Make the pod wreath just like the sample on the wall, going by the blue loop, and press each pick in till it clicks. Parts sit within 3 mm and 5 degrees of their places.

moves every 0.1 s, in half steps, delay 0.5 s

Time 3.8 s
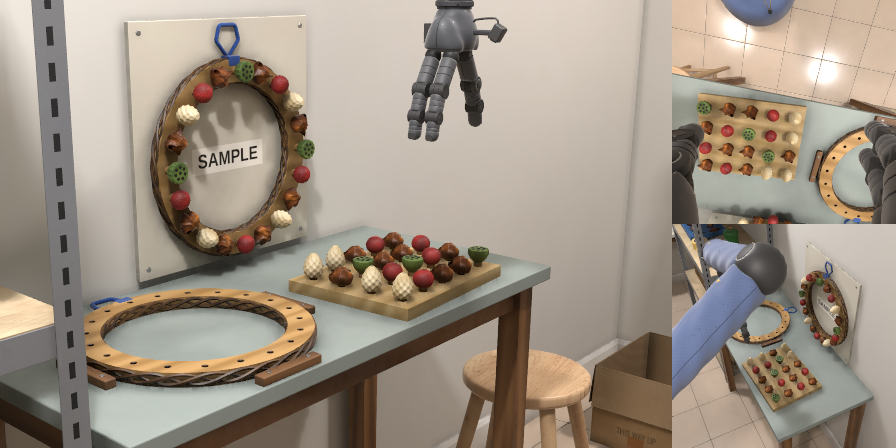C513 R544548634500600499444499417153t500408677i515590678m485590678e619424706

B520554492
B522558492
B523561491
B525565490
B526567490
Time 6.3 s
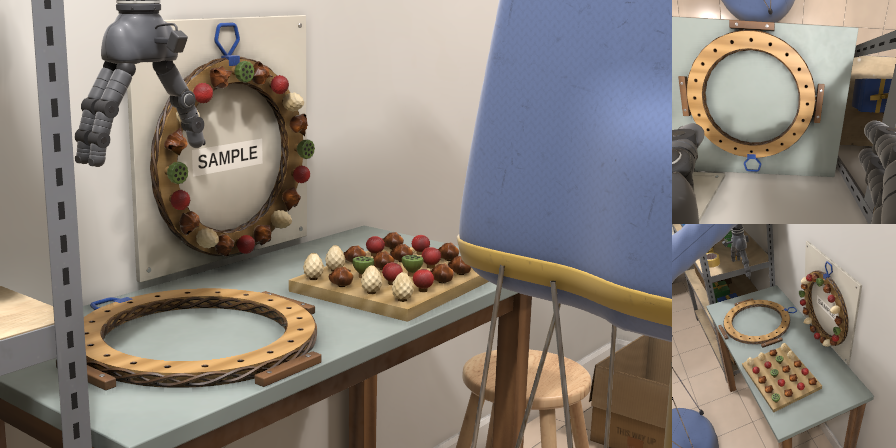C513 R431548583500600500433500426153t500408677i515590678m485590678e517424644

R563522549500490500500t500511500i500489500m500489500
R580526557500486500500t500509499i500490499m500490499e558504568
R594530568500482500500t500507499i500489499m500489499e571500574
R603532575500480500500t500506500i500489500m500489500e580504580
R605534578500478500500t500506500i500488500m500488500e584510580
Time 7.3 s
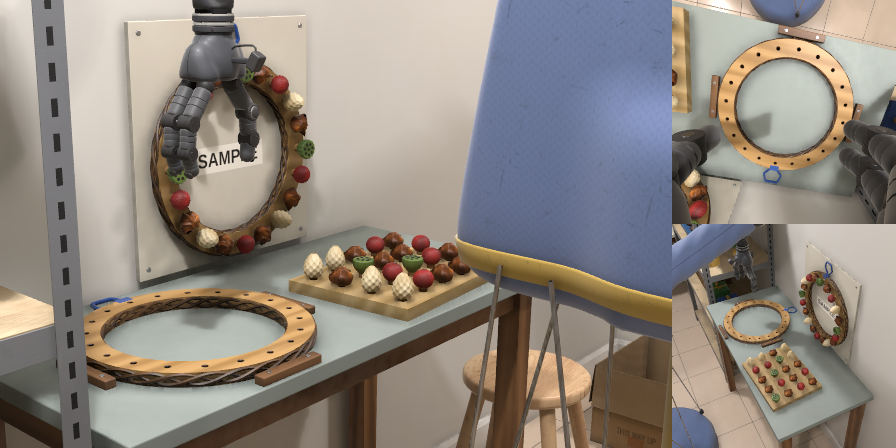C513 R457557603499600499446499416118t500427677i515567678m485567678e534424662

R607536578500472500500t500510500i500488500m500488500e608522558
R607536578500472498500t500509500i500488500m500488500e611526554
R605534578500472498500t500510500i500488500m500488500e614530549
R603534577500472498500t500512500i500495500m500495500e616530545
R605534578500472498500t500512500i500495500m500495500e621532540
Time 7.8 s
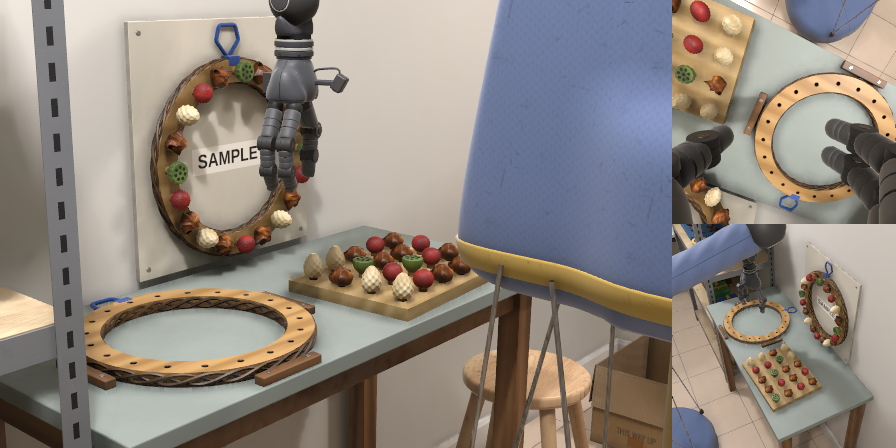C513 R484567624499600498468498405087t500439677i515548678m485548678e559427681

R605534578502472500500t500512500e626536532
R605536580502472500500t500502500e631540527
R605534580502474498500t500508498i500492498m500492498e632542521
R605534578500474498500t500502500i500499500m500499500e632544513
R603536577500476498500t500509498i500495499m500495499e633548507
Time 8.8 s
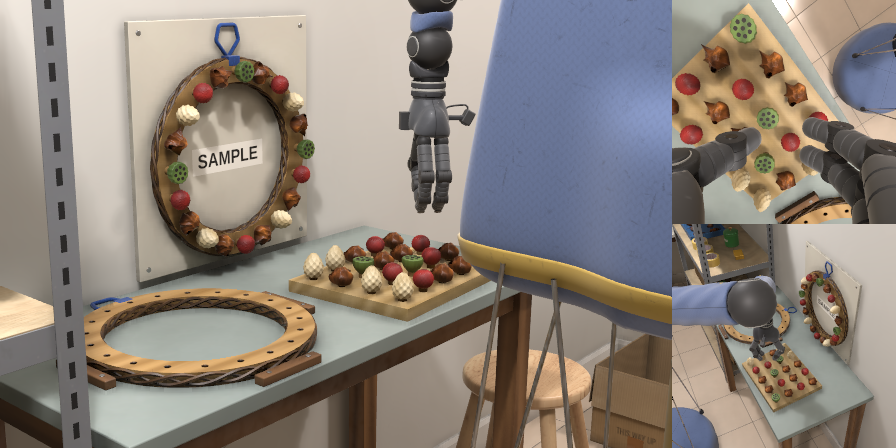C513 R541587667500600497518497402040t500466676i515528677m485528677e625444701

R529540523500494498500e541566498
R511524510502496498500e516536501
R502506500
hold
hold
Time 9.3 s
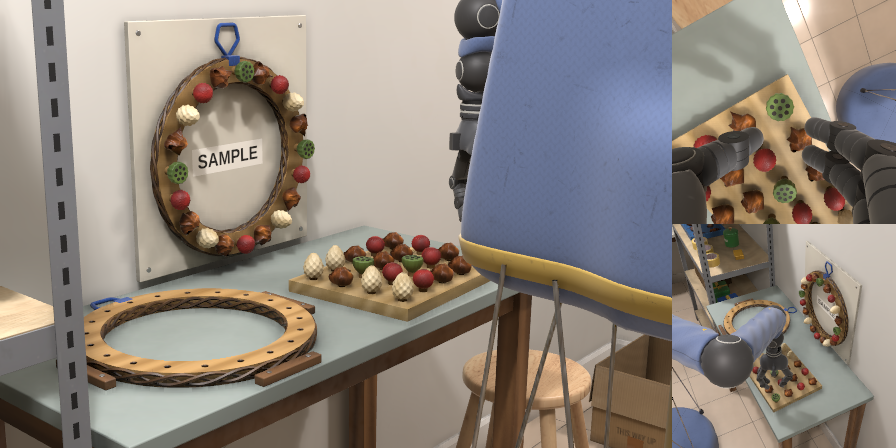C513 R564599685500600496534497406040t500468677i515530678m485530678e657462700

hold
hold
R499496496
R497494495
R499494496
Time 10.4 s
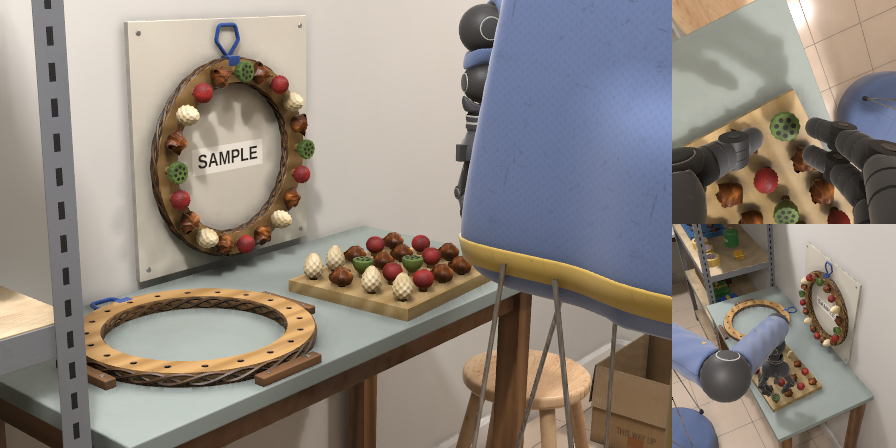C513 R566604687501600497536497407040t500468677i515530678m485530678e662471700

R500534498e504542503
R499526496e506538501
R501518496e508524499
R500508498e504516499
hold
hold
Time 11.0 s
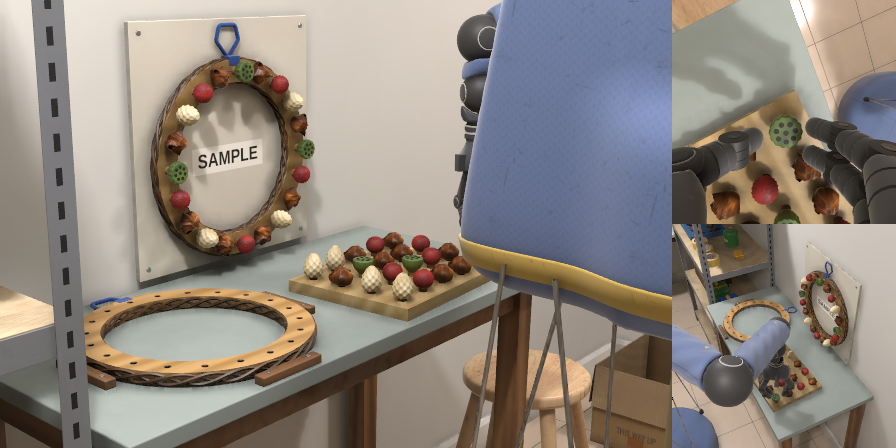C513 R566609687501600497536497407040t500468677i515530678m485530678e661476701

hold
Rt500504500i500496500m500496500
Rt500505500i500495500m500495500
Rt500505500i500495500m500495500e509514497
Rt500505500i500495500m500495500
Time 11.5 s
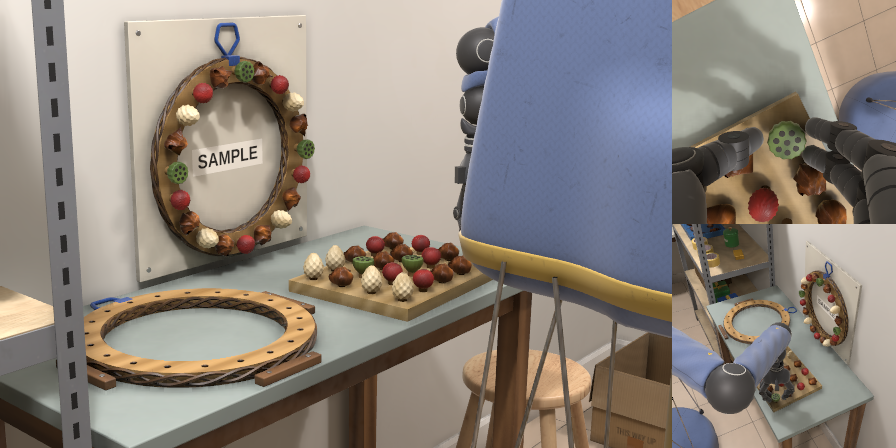C513 R566614687501600497536497407040t500468677i515530678m485530678e661482701

R501498496t500502500i500495500m500495500
Rt500504499i500497499m500497499
Rt500513495i500491497m500491497
Rt500521491i500485494m500485494
Rt500523491i500483494m500483494
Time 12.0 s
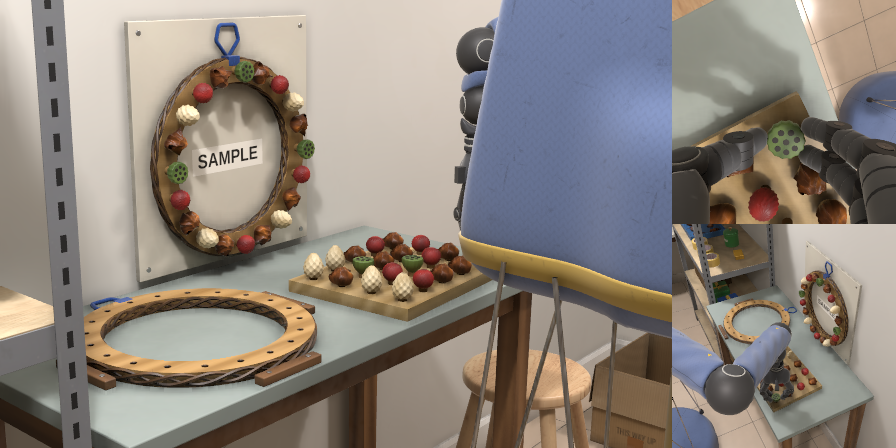C513 R566614687501600497536497407031t500473677i515526678m485526678e662482701

Rt500523491i500483494m500482494
hold
hold
R500490498
R500482498
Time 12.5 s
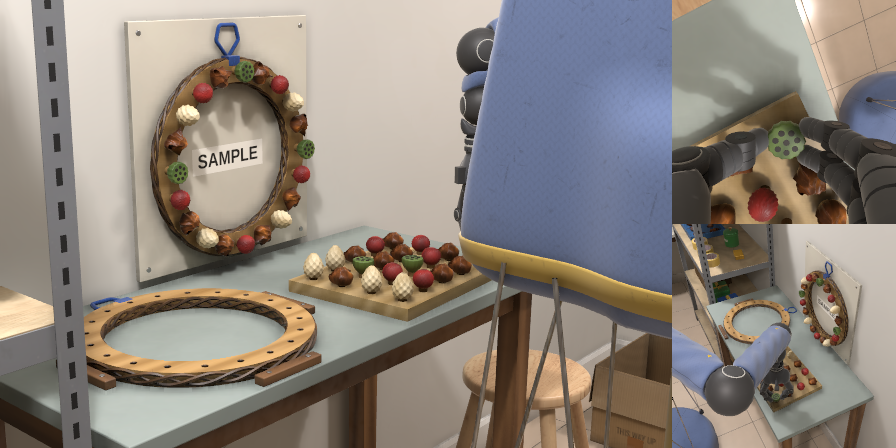C513 R566614687501600497536497407026t500475676i515524678m485524678e662483701

R500474498
R501472496
R501466496
R498462498
R491450494
R478444484
R450452470e451472514
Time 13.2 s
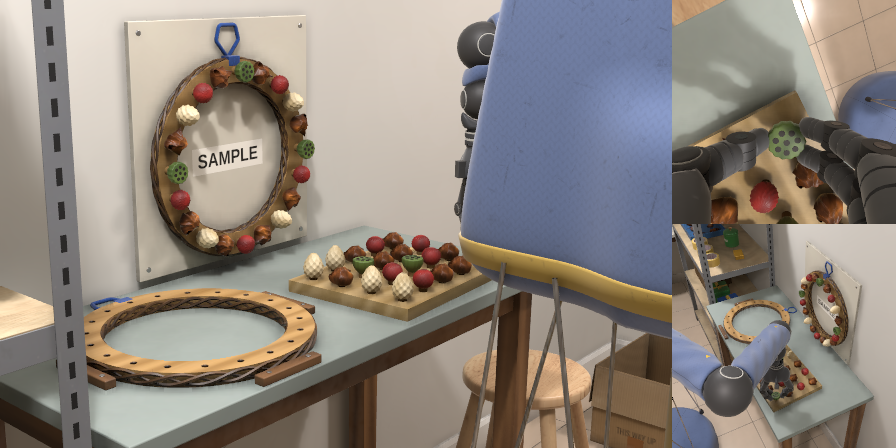C513 R566611687501600497536497407026t500475676i515524678m485524678e663482700

R420466455e415468525
R398482443e382472530
R386492437500500500500e366480527
R385496435e363486523
R385496435e364488515
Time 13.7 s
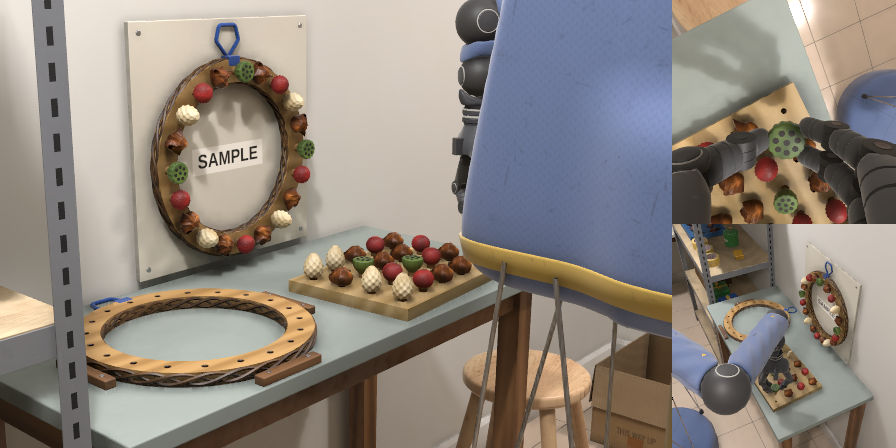C513 R563599685500600497536497407026t500475676i515524678m485524678e664480700

R385498433e363492506
R387498435500500502500e368496499
R385496435e369498493
R383496435e372500488
R383496435e372504479
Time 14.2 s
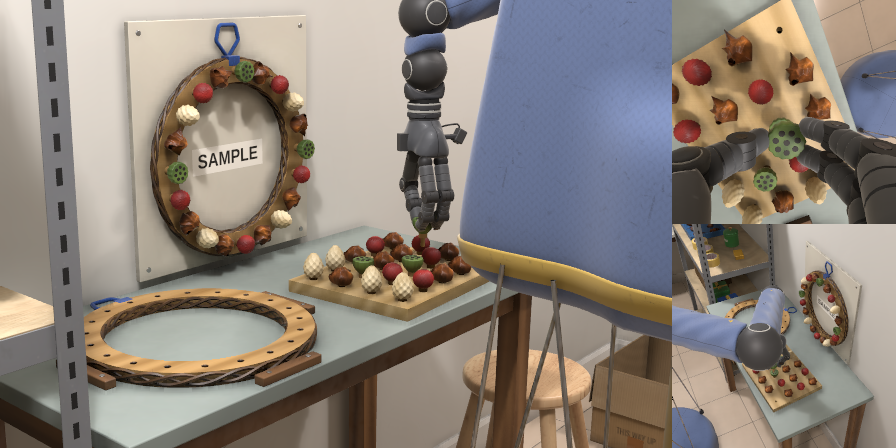C513 R535596670501600497536497407026t500475676i515524678m485524678e632472707

R385496435e379502474
R387496435501500504500e380504467
R390496438e388508464
R404500444e402510464
R418508454e422512469
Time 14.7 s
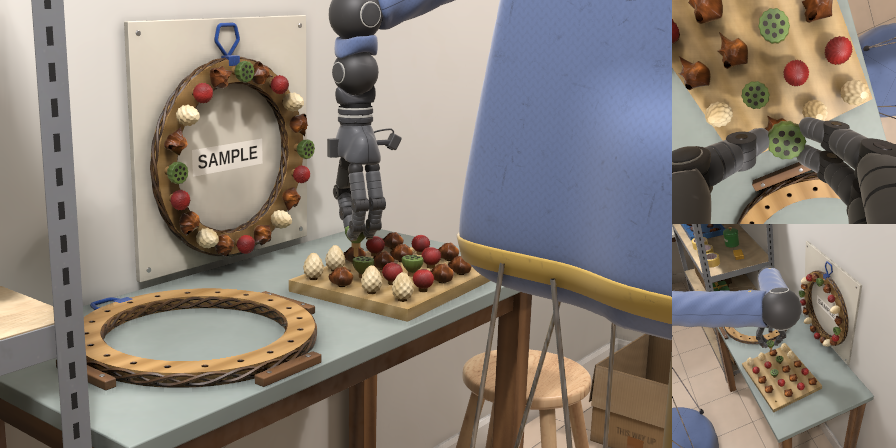C513 R504596654501600497536497407026t500476676i515524678m485524678e594470706

R446520469
R471528481
R489522492
hold
hold
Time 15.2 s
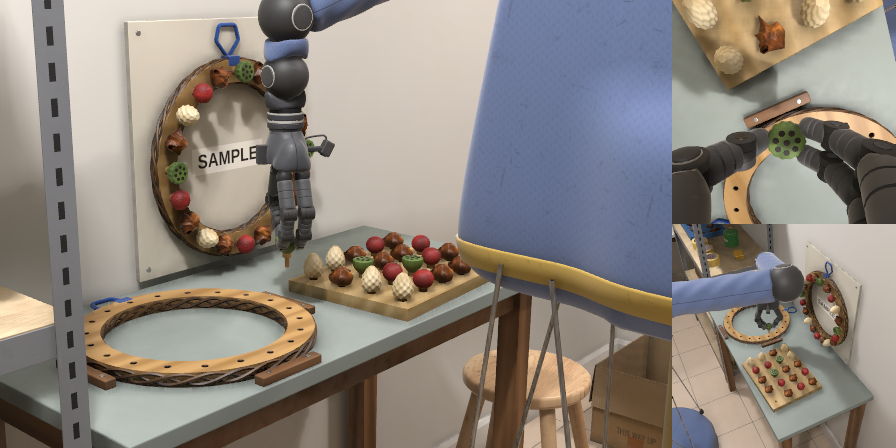C513 R476597639500600498536498407026t500476676i515524678m485524678e561470697

hold
hold
R505514497
R509530497
R508534499
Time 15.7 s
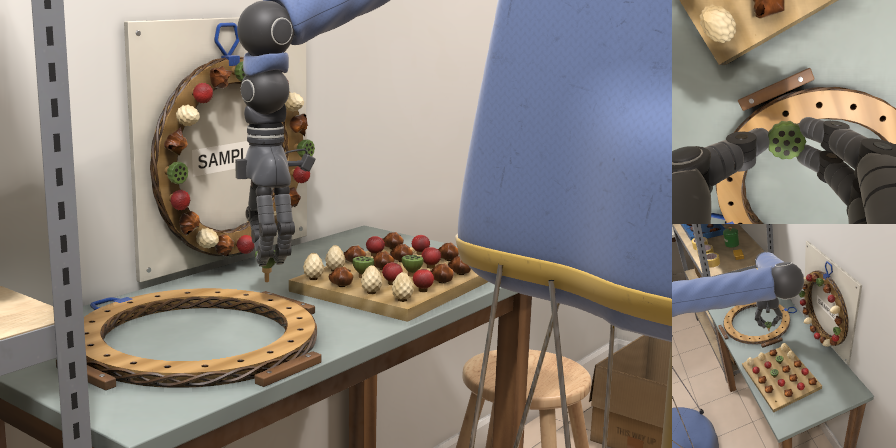C513 R470602636500600497536498407026t500476676i515524678m485524678e553474693

R502528500t500521492m500482493
R500522498
R501516496
hold
hold
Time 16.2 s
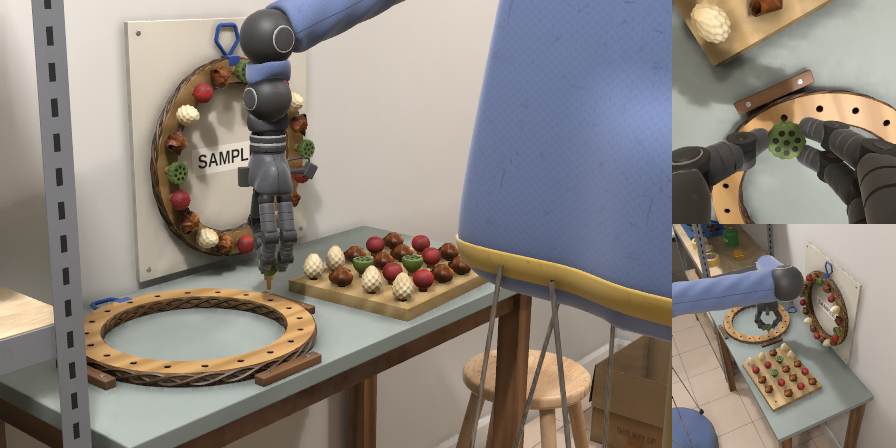C513 R471606635499600497536498407026t500476676i515524678m485524678e553476694

R500498498
hold
hold
hold
R501510496
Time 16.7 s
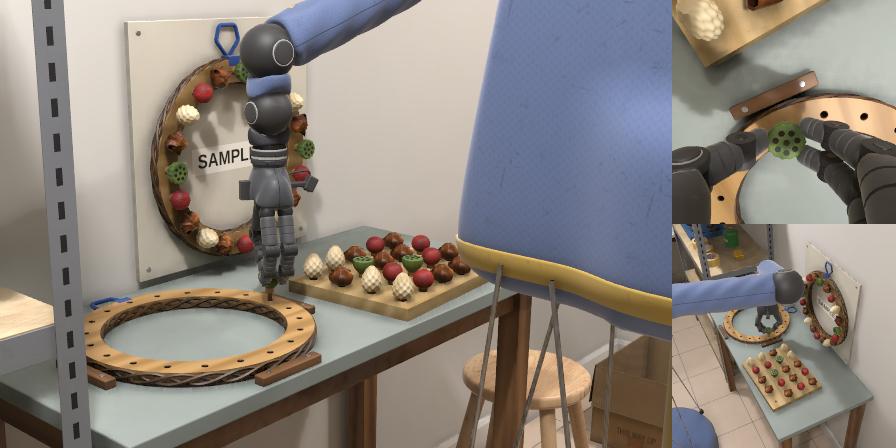C513 R471611636499600497536498407026t500475676i515523678m485524678e552480694

R501520496
R501522496
R500516498
hold
R501506496
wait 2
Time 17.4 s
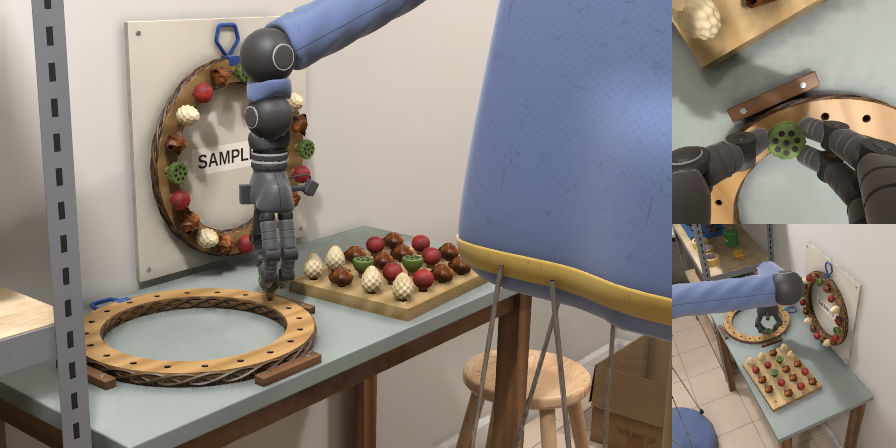C513 R471613636499600498536498407026t500475676i515523678m485524678e552482694

R501502496t500511497i500491498m500491498
R501496496t500499500i500499500m500499500
Rt500499500i500501500m500501500
R501496496t500498500i500503500m500503500
R500494498t500497500i500504500m500504500e500492500
R500488498t500495500i500506500m500506500e498490498
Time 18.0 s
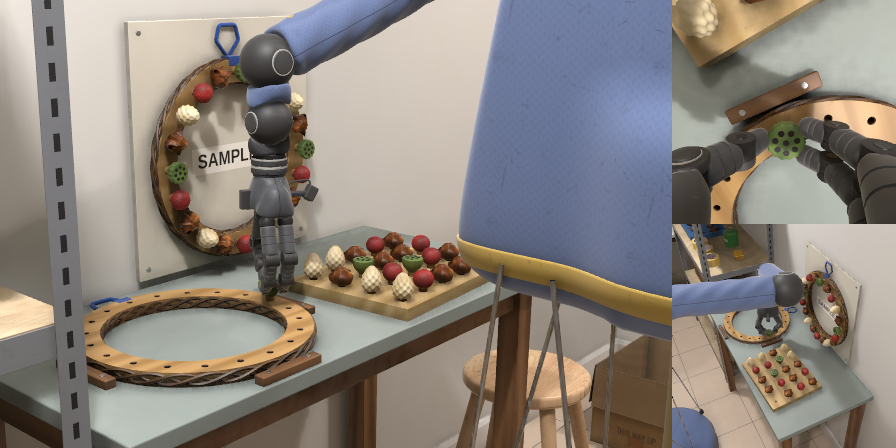C513 R471614636499600498536498407026t500475676i515523677m485523677e552483694

R503468496
R511450498
R536440506i500502500
R567448513500500498500
R602468518e591480537
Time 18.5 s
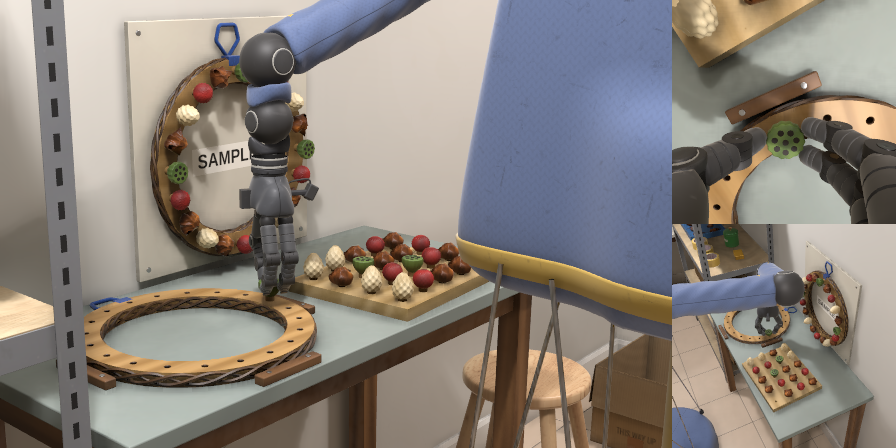C513 R471614636499600498536498407034t500471676i515527678m485527678e552482694

R622488524e607490539
R632498525498500498500e616500537
R632500525e624504534
R628498523e627508528
R626498522e624506520
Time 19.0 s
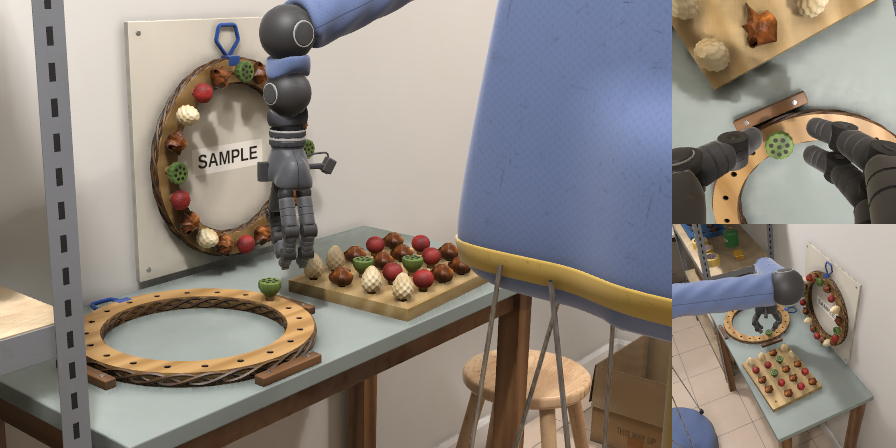C513 R481602638499600498536498407042t500467676i515531678m485531678e560475697

R612498520
R596502517
R573506512501500496500
R553510509
R526508504
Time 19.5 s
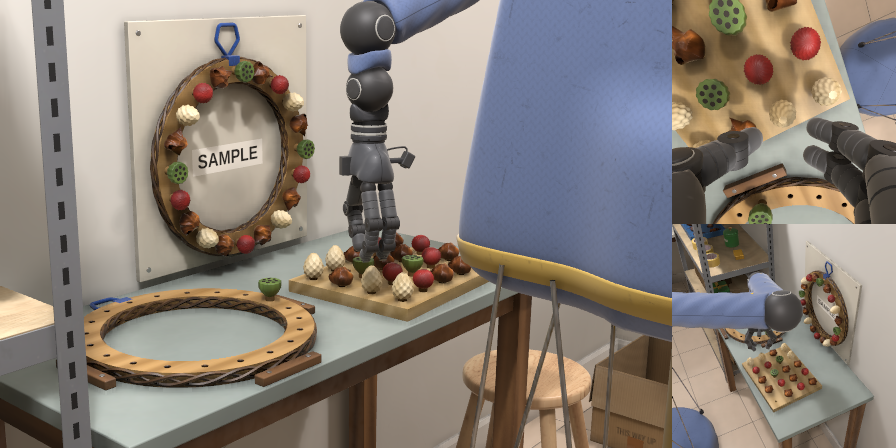C513 R515602645499600497536497407042t500467676i515532678m485531678e591474706

hold
hold
R501498496
hold
hold
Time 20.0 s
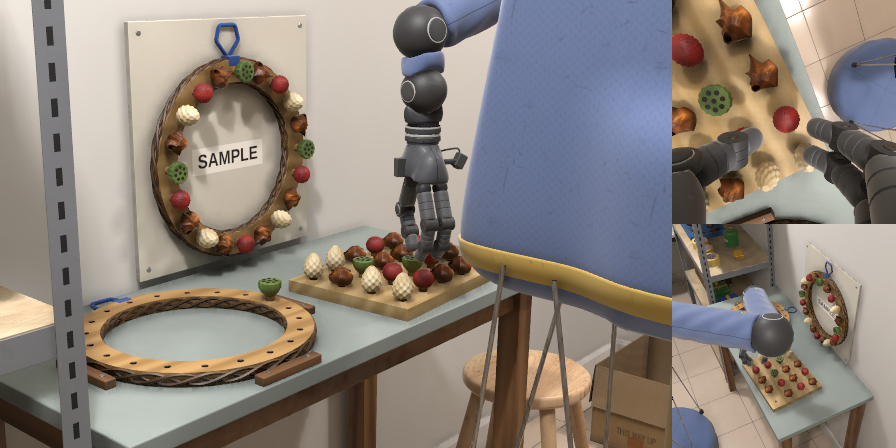C513 R536604649501600497536497407042t500467676i515532678m485531678e615476708

hold
R501498496
hold
hold
R500498498
hold
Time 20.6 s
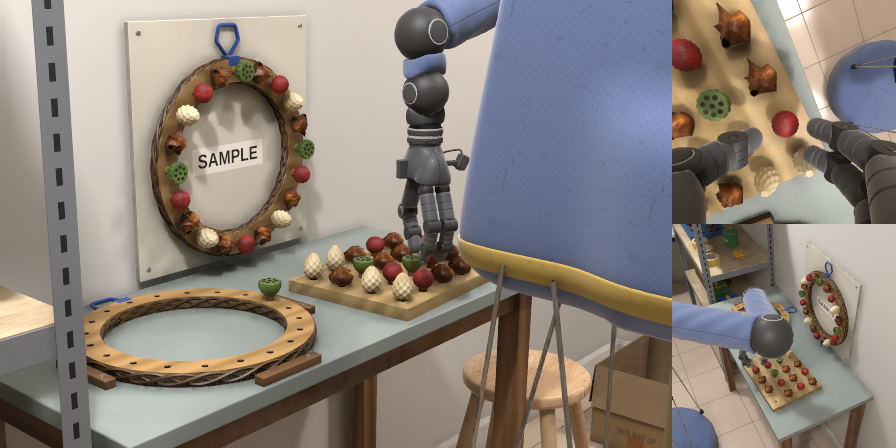C513 R536604649501600497536497407042t500467676i515532678m485531678e616476708

R500506498t500501500i500499500m500499500
R501522496t500508498i500495499m500495499e502514502
R501538496t500502500i500499500m500499500e496524501
R498548498t500508498i500494499m500494499e497530504
R499544496t500498501i500500501m500500501e501530504
R501528496t500503500i500497500m500498500e504520503
R501516496t500496502i500501501m500502501e504514501
Re506506501
Rt500497500
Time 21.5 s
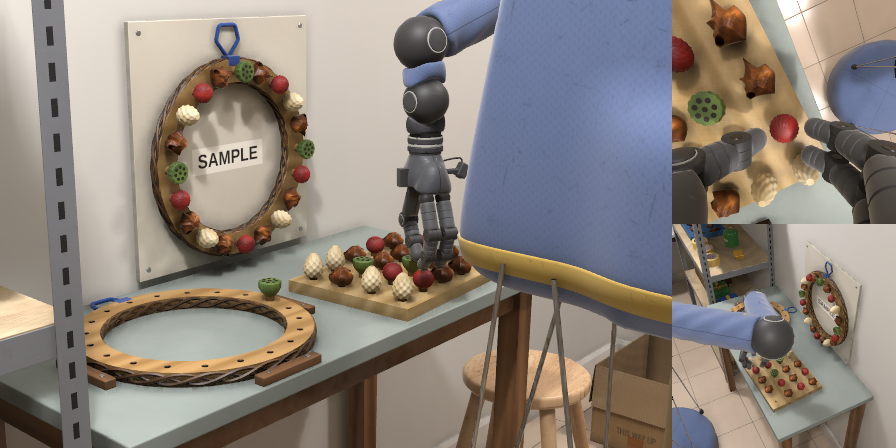C513 R536609649501600497536497407035t500472676i515529677m485529677e614479709

Rt500499500i500501500
hold
hold
hold
R500496498
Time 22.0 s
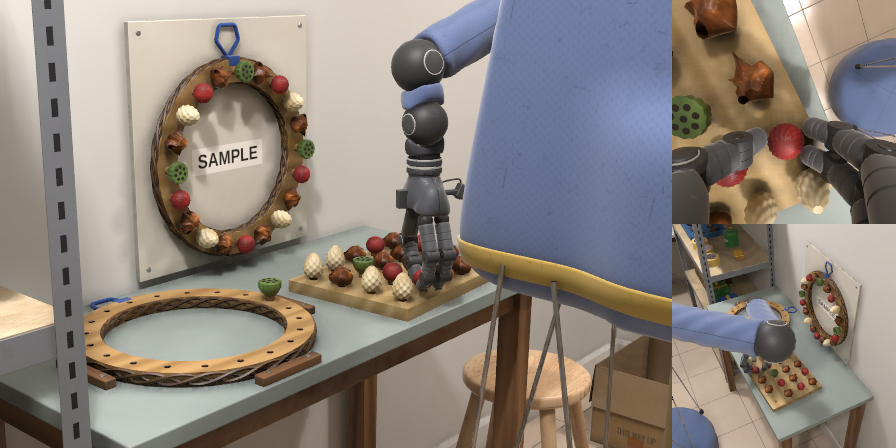C513 R536616648501600497536497407035t500471677i515528678m485528678e613484709

hold
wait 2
Rt500506500i500495500m500495500
hold
Rt500506500i500495500m500495500
Rt500501500i500499500m500494500
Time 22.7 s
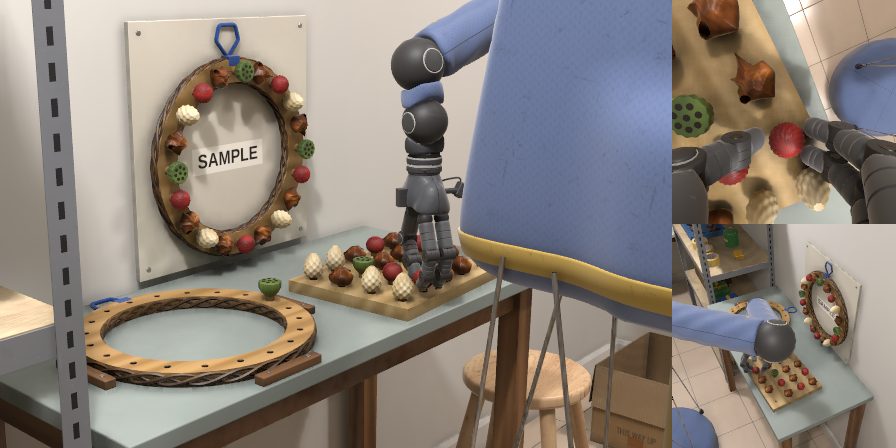C513 R536616649501600497536497407036t500470677i515529678m485528678e613483709

Rt500503499i500498499m500498499
Rt500506497i500496498m500496498
hold
Rt500506498i500496499
hold
Rm500495499
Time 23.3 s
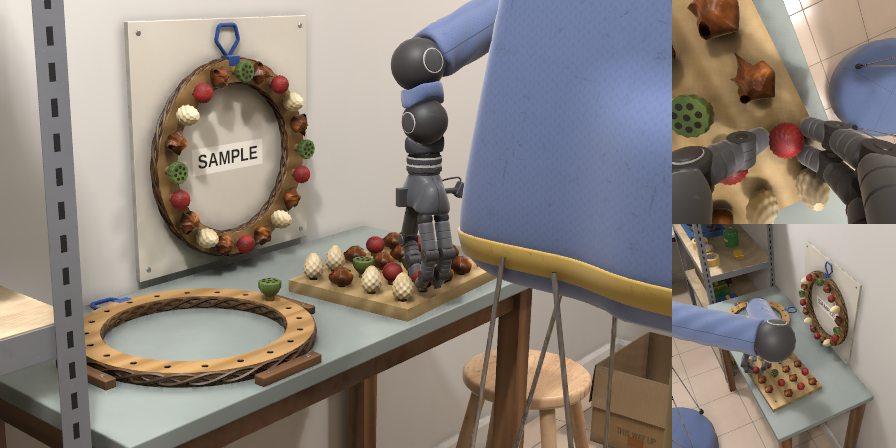C513 R536616649501600497536497407028t500474677i515525678m485524679e613483709

Ri500495499
hold
hold
R501490496t500510497i500493498m500492498
R501480496t500513496i500490497m500490497
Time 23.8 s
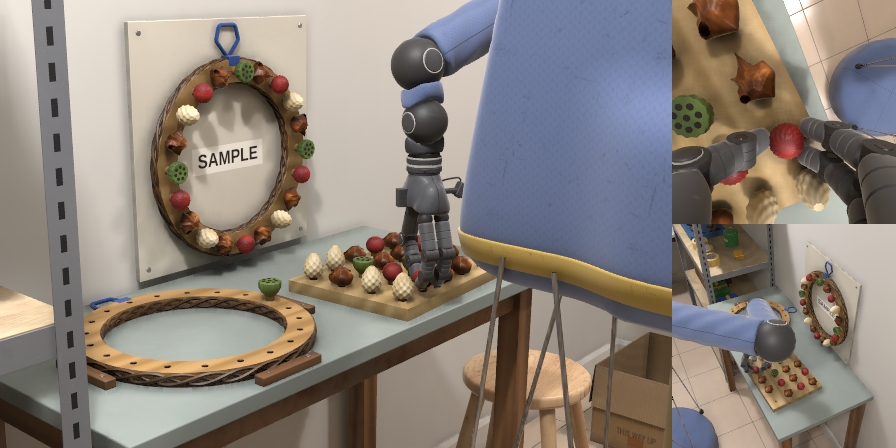C513 R536616649501600497536497407026t500476676i515524678m485524678e613483709

R500474498t500513496
R500472498t500513495i500490497m500489496
R498468498t500513495
R498462498t500514495i500489497
R492452497
R479444495500498500500m500488496e494468497
R449450490500496500500e458466495
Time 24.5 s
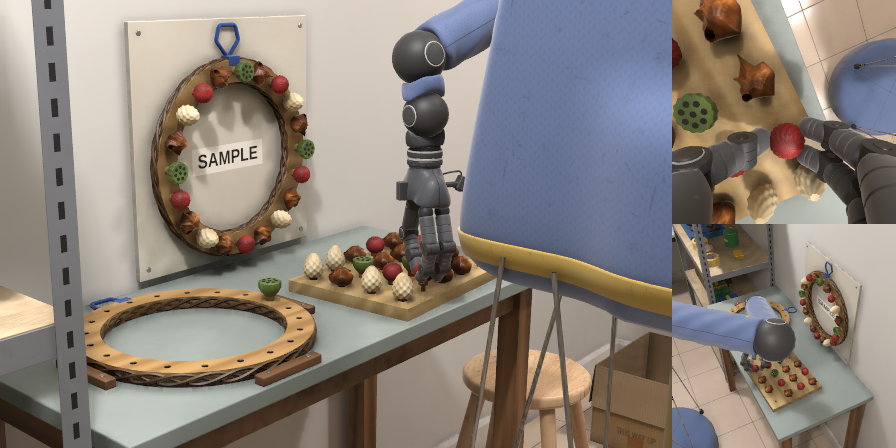C513 R536612649501600497536497407025t500476676i515524678m485523678e613482709

R415464484500496500500t500515495i500488496e422474494
R390482480500494500500e394486489
R378494478500492500500e387494486
R376498478500490500500e389498482
R376496478500490502500e389500474
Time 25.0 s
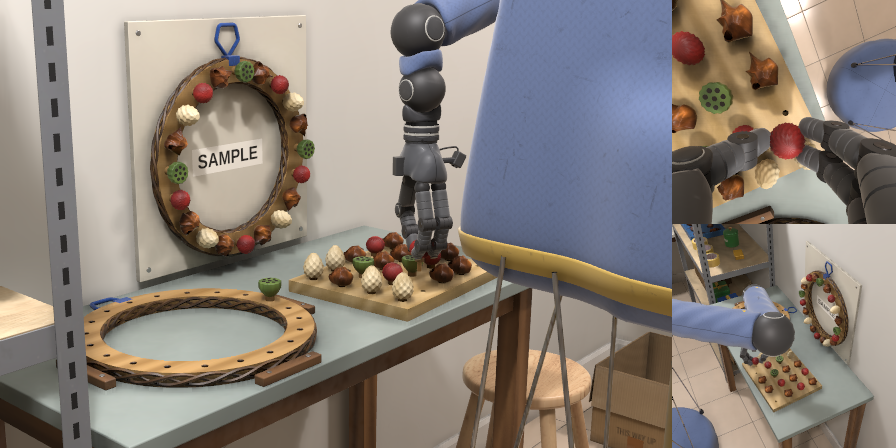C513 R533601648501600497537497407025t500477676i515524678m485523678e614475708

R378496478500490502500e393502471
R376496480500490502500e398500467
R374496480500490502500
R374496480502490502500
R375496484502490502500
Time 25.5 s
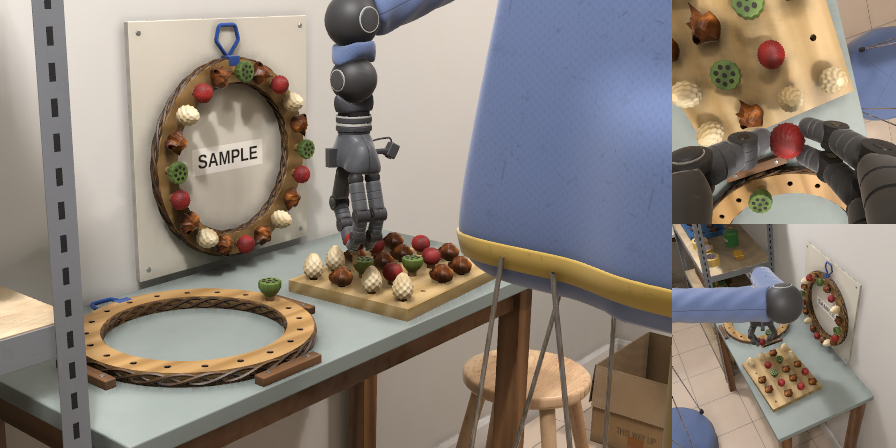C513 R503598644502600497543496410025t500477676i515523678m485523678e586471705

R376498490500490502500
R376496502499490504500e418506454
R384498514501492504500e424502453
R399500522502494502500
R417508525502494502500
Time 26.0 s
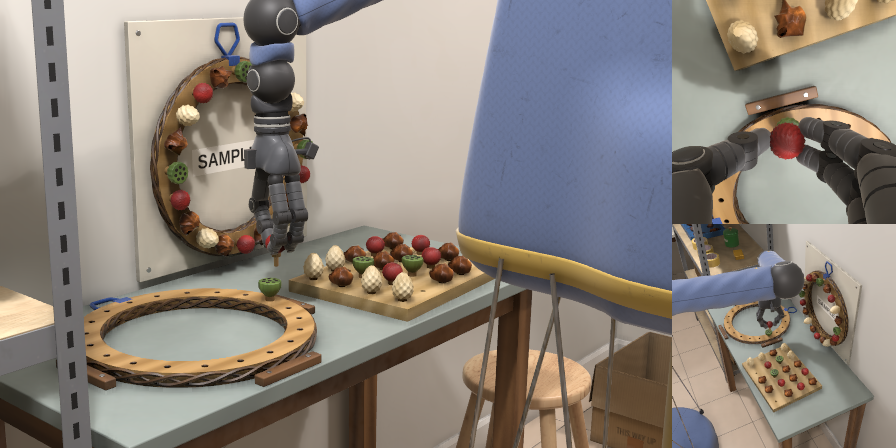C513 R470598639502600496551496414024t500477676i515523678m485523678e557470695

R444520521
R472530512
R491522503
hold
R500498498
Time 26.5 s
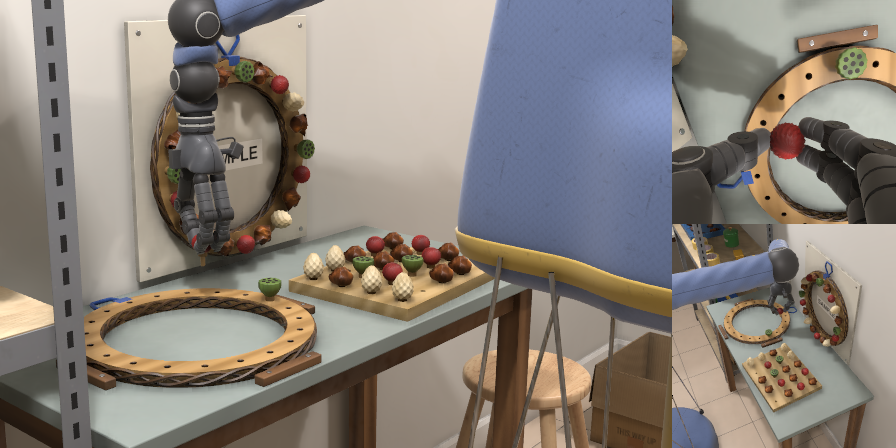C513 R440599642502600496558495418024t500477676i515523678m485523678e534471683

R500498498
R500500498
R502514500
R504528503
R504532503
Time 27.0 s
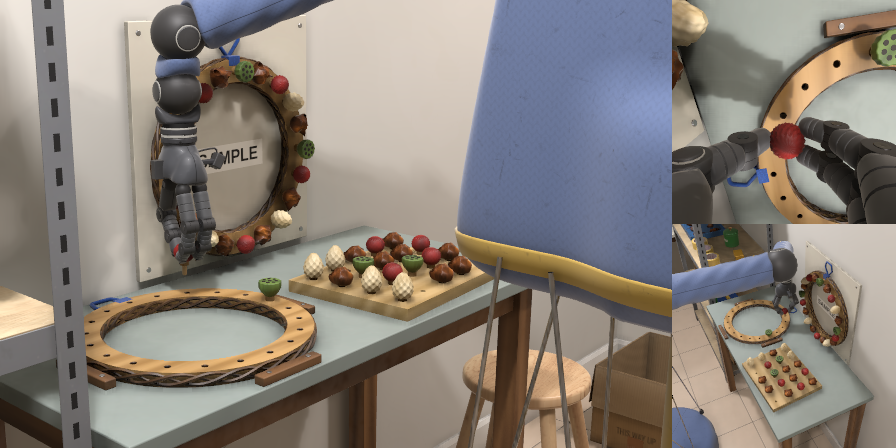C513 R434603644501600496559496419024t500477676i515523678m485523678e529475679

R502528498
R501522496
R499516496
hold
R500500498
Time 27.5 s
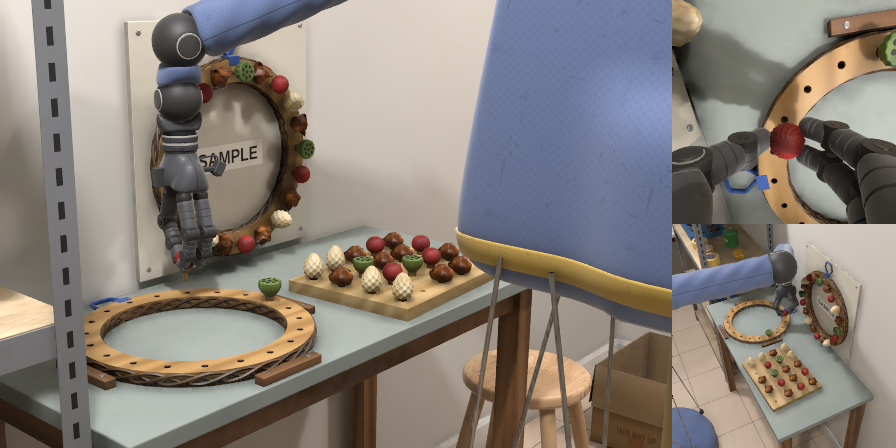C513 R434608645501600496559497419024t500477676i515523678m485523678e529477679

hold
hold
R500508498t500511496i500491497m500491497
R500516498t500504499i500497499m500497499
R501514496t500499500i500501500m500501500
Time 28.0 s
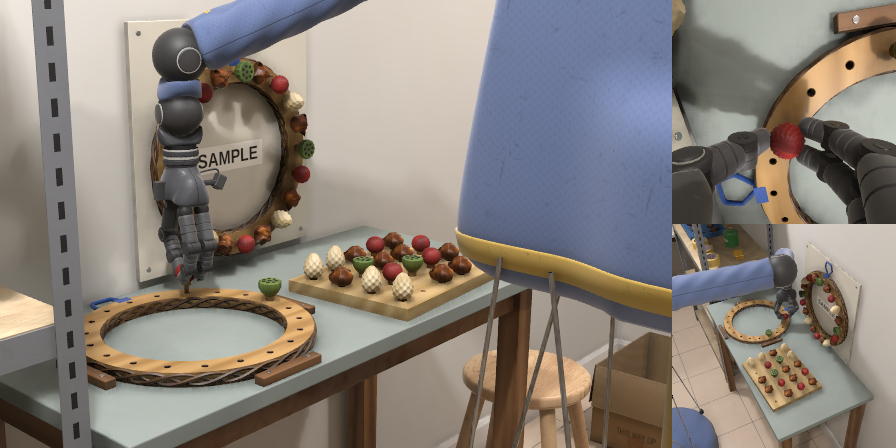C513 R434613645501600496559497419024t500477676i515523678m485523678e528481679

R501504496t500498500i500502500m500502500
Rt500497500i500503500m500503500
Ri500503500m500503500
R500496498t500498500
R500490498t500498500i500501500
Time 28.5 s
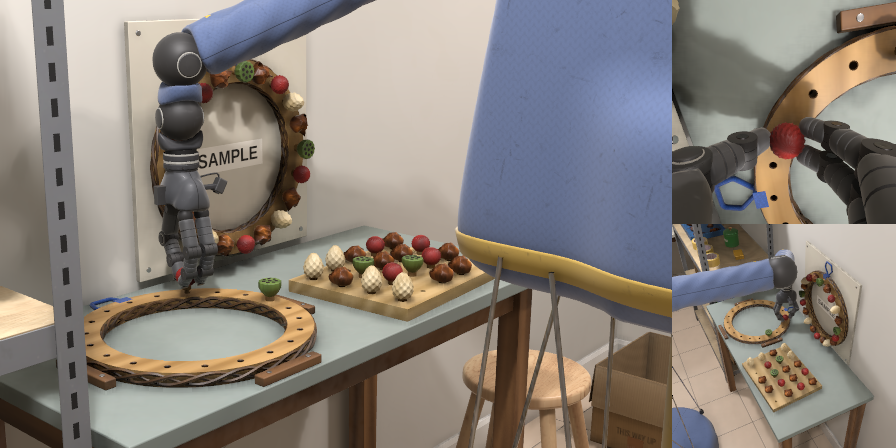C513 R434615645501600496559497419026t500476676i515524678m485524678e528483679

R503472496
R506454491
R514456476t500499500
R524470463
R521488467
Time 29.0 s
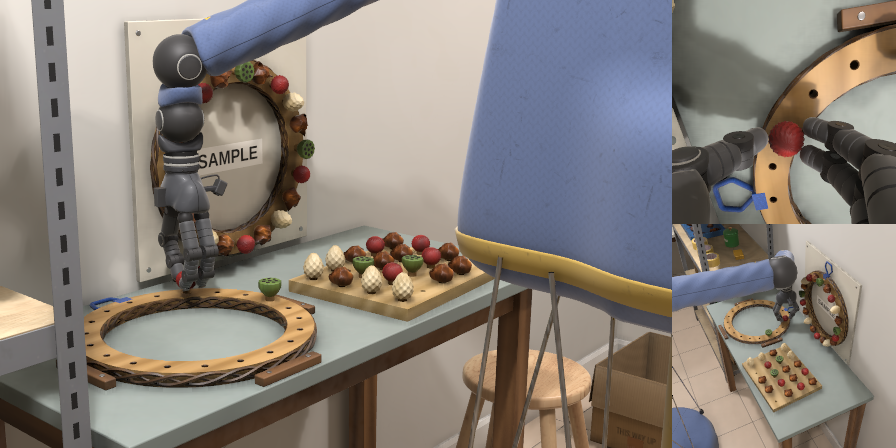C513 R434615645500600496559497419033t500472677i515528678m485528678e528483679

R514500478
R506512489
R501518496
R500512498
R501508496
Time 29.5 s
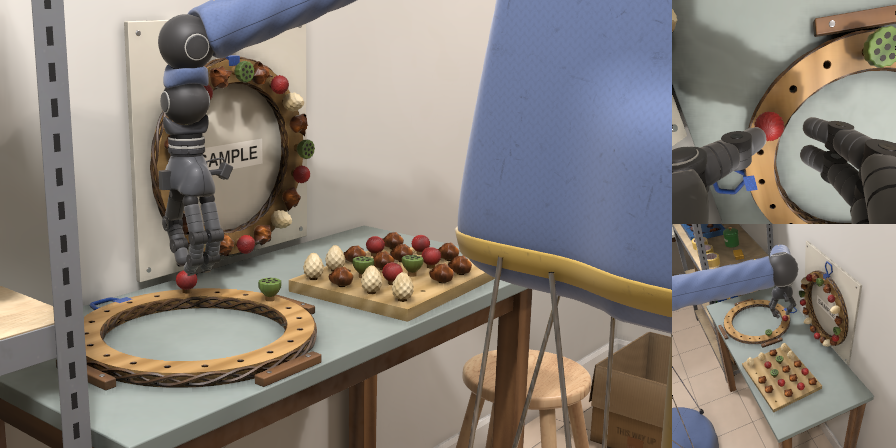C513 R438607640500600497559497419035t500471677i515528678m485528678e530478680

hold
hold
R515480496t500498501i500501500
R531458495
R561456496498504500500
